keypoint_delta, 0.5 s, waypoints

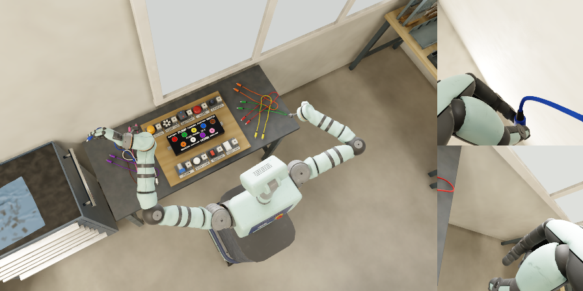R 602 1633 793, 25 97 -6, 20 0 98, 11, tips 13 23 104, 13 55 105, 5 37 63. L -398 1208 454, -95 29 -7, 30 95 -9, 1, tips 15 -30 104, 14 -49 106, 5 -38 53. Base. Camera 2694, 7 94 33, 100 -7 0

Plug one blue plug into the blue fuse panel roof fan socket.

R500500500500500505499500496t500500500i500500500m500500500 L500500499498496501501505500t503477490i504524489m500500500 B499500500
